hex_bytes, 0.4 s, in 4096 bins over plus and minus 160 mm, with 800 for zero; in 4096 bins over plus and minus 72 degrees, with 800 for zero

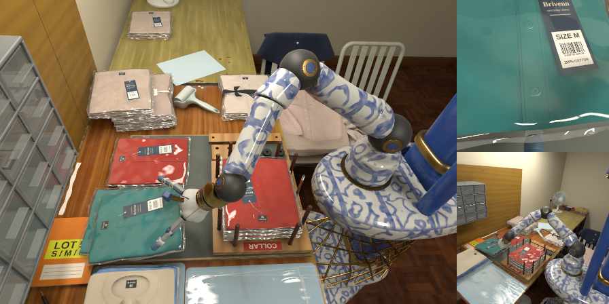R -119 780 444, -62 78 12, 36 14 92, 142, tips 0 -114 126, 96 56 128, -16 10 149. Base. Camera 856, 4 74 67, 100 -5 0

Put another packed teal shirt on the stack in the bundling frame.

9297C56F09608C389C01080081F80B80080080082E7B97BE800800800
